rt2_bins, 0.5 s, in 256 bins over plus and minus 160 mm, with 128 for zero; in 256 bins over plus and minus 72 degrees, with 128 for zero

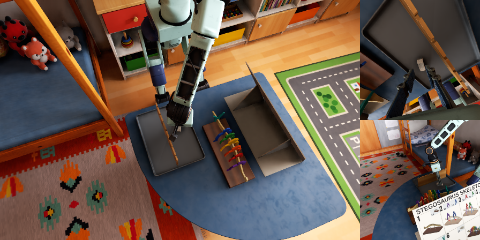R 471 -137 64, -23 11 -97, -41 -91 0, 36. Base. Camera 824 -275 949, -38 15 -91, 35 94 0

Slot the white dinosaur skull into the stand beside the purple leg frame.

0 126 122 111 128 128 128 188 128 128 128
